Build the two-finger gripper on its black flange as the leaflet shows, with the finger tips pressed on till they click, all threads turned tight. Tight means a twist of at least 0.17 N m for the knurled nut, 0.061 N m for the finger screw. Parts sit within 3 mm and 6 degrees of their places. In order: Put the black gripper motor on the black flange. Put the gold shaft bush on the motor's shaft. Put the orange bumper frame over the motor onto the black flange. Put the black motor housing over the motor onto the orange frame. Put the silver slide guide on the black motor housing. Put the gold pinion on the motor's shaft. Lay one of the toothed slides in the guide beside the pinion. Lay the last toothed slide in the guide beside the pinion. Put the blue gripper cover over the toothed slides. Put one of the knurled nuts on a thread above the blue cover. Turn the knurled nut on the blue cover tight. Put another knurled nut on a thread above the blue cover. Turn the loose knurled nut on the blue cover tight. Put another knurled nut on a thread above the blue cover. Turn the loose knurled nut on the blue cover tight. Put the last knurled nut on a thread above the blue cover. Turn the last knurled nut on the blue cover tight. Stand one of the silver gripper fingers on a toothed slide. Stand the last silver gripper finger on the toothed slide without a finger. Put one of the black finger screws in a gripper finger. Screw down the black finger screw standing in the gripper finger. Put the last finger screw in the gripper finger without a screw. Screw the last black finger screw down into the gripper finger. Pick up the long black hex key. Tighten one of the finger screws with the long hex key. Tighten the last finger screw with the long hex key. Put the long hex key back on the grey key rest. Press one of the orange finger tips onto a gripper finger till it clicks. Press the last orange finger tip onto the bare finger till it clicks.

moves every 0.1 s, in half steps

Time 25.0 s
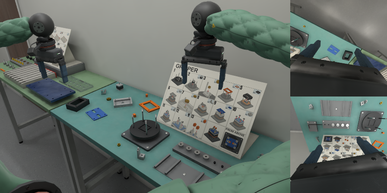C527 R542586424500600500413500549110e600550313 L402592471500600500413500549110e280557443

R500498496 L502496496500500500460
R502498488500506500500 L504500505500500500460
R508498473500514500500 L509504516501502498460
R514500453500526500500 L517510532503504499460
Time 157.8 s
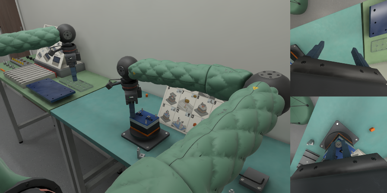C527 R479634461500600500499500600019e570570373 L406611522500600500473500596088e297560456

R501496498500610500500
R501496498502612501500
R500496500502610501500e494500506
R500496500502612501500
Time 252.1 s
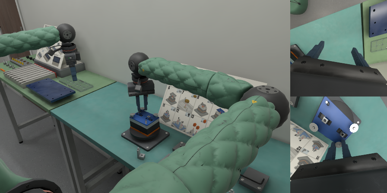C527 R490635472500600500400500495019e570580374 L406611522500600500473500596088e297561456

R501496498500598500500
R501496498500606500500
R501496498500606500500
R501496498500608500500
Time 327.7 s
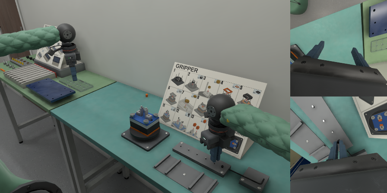C527 R553651407500600500591500541007e606590292 L406611522500600500473500596088e297561456

R460446531500492500500
R446442543500490500500
R433440555500486500500
R426442560499486502500e481482604
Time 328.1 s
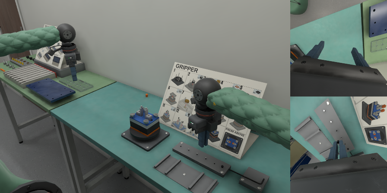C527 R542640417500600500588500548007e604587306 L406611522500600500473500596088e297561456

R420440566500484500500
R418442566502484501500
R418440566502484501500
R419440565502484501500
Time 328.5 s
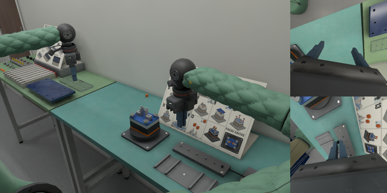C527 R524627432500600500581500558007e598582329 L406611522500600500473500596088e297562456

R420442566500484500500
R421444564500486500500
R422448562502486501500
R434464553502486501500e453484581
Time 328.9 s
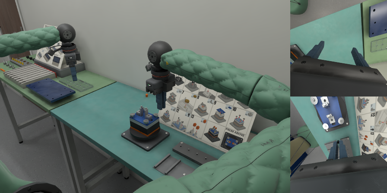C527 R507616446500600500574500567007e588577350 L406611522500600500473500596088e297562456

R446482543502488501500e458490568
R464506528
R475526516500496500500
R489534508
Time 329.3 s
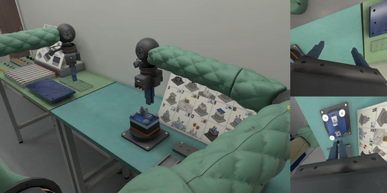C527 R498617454500600500570500571007e581576359 L406611522500600500473500596088e297561456

R497536501
R501532498
R499522497
R499510497
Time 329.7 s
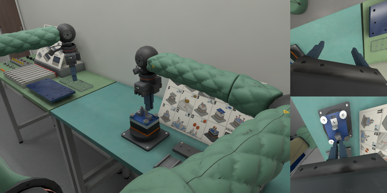C527 R497624454500600500570500572007e581580360 L406611522500600500473500596088e297561456

hold
hold
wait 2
R502496496
R503496495
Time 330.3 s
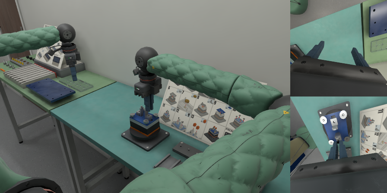C527 R497624454500600500570500571007e581580360 L406611522500600500473500596088e297561456

hold
hold
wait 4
R501508498
R501516498
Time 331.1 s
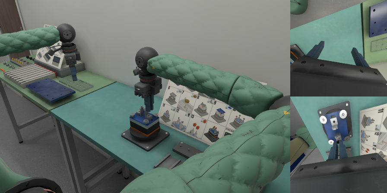C527 R498625454500600500570500571007e581581359 L406611522500600500473500596088e297561456

R501518498
R501516498
R501512498
R501506498
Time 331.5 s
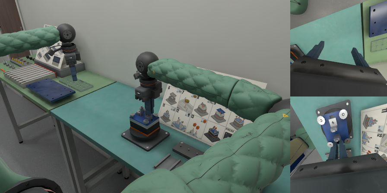C527 R498629454500600500570500571007e581583359 L406611522500600500473500596088e297561456

R499504497
R500504496
R500502496501500498500
hold
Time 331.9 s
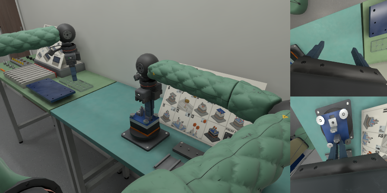C527 R498631454500600500570500571007e581583359 L406611522500600500473500596088e297561456

hold
hold
R501500498
R501502498
hold
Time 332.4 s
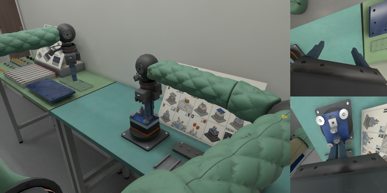C527 R498631454500600500570500572007e581584359 L406611522500600500473500596088e297561456

hold
R500500496500534500500
R500500496500568500500
R498500495500580500500
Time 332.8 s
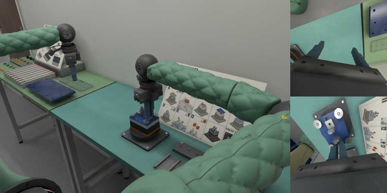C527 R497631454500600500585500552007e581584359 L406611522500600500473500596088e297561456

R498500495500576500510
R500500496501548498506
hold
hold
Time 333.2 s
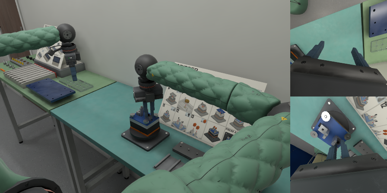C527 R497631454501600500598499519014e581585359 L406611522500600500473500596088e297561456

hold
hold
hold
hold
R503496499499456502500
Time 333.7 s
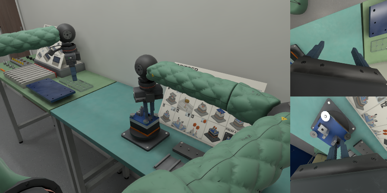C527 R497631454501600500598499522013e581585359 L406611522500600500473500596088e297561456

R504496500499410502500e496492507
R504496500500392500500
R504496500500392500500
R504496500500396500500
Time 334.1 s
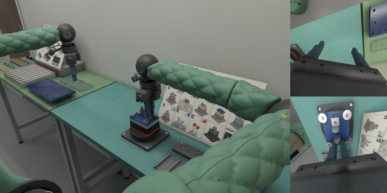C527 R498631454501600500553500585013e581583360 L406611522500600500473500596088e297561456

R504496502500406500487
R502498501500434500500
R501498498499470502500
hold
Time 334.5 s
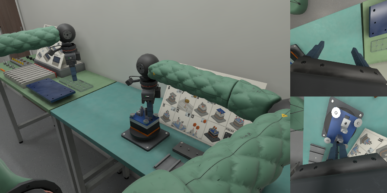C527 R498631455500600499516500599007e581583360 L406611522500600500473500596088e297561456

hold
R498498495502528501500
R498498495503572499500
R498496492501600498500
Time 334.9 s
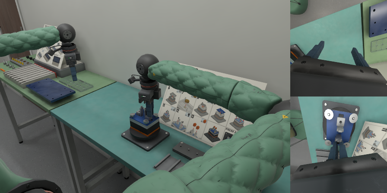C527 R498631454500600500548500588007e581583359 L406611522500600500473500596088e297561456

R497496494500608500500
R497498494500608500500
R497496496500600500500e491504511
R497496496501580498510
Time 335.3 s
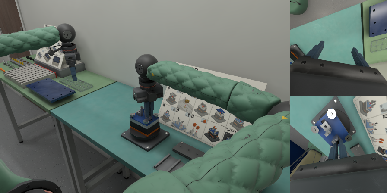C527 R497631454500600499595500531007e581584360 L406611522500600500473500596088e297561456

R499498497501546498506
hold
hold
R502496496502486501500
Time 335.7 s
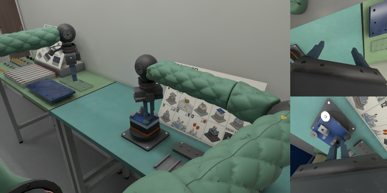C527 R497631454501600500598499518013e581584360 L406611522500600500473500596088e297561456

R504496497502446501500
R504496500500408500500
R504496500500394500500
R504498500499392502500
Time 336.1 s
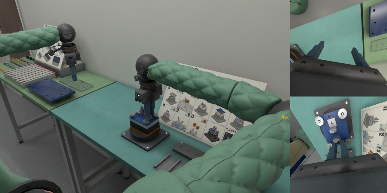C527 R498631454500600500572500569013e581584359 L406611522500600500473500596088e297561456

R504498502500400500500
R502498501500406500487
R500496500500440500500
R501496498500478500500
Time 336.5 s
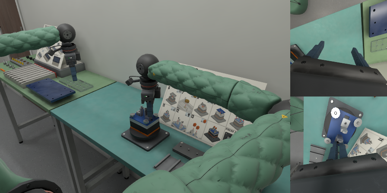C527 R498631455500600500517500599007e581583360 L406611522500600500473500596088e297561456

hold
R502496496500502500500
R500498496500536500500
R499498493500580500500e493506508
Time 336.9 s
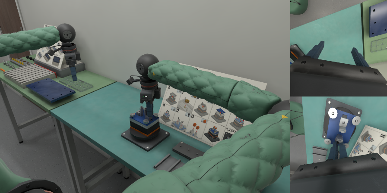C527 R498631455500600499534500594007e581584360 L406611522500600500473500596088e297561456

R498496492502602501500
R497496494503608499500
R496498495501604498500
R497496496500598500500e491504513
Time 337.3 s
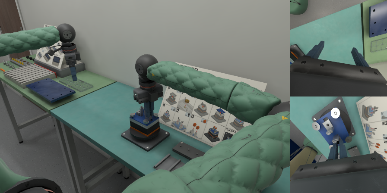C527 R497631454500600500591500542007e581584359 L406611522500600500473500596088e297561456

R499496497500572500510
R501496498501538498505
hold
hold
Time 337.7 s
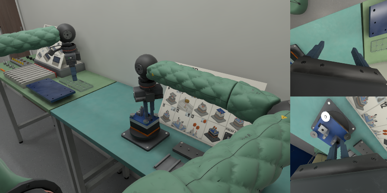C527 R497631454501600500598499519012e581584360 L406611522500600500473500596088e297561456

R502498496500480500500
R504498497500438500500
R504496500500404500500
R504496500499392502500
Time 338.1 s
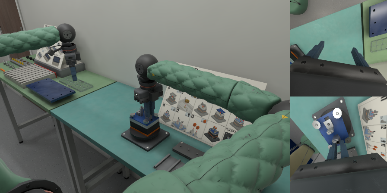C527 R498631454501600500577499564012e581584359 L406611522500600500473500596088e297561456

R504498500499394502500
R504498502500400500500
R502498501500412500488
R501498498500448500500
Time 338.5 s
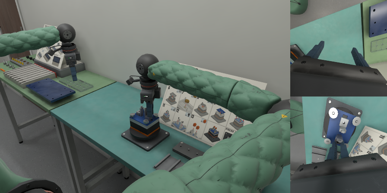C527 R498631455501600500519500598011e581583360 L406611522500600500473500596088e297561456

R499498497502480501500
hold
R500496496500508500500
R500496496500546500500
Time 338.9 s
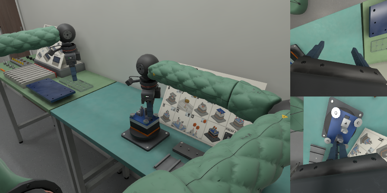C527 R498631455500600500522500598007e581583359 L406611522500600500473500596088e297561456

R498496495500586500500e493506508
R498496492500604500500 Le514504508
R497496494500608500500e497506505
R498496495503602499500
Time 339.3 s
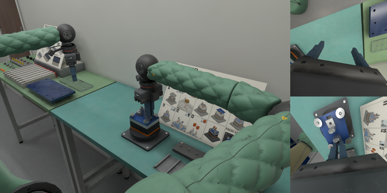C527 R497631454500600500584500555007e581584359 L406611522500600500473500596088e297562456

R497496496501594498510
R499498497500566500505
R501498498500530500500
hold
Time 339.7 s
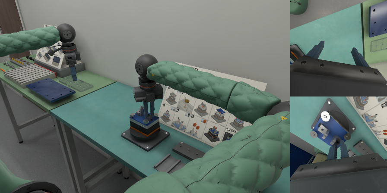C527 R497631454500600499598500519012e581584360 L406611522500600500473500596088e297561456

hold
hold
R502496496500456500500
R505496498500410500500
R506498501502392501500
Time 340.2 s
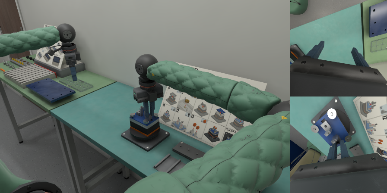C527 R498631454501600499587500549012e581584360 L406611522500600500473500596088e297561456

R504498502502392501500
R502498501500398500500e492498510
R502496501500408500488 Le517506511
R503496499500436500500
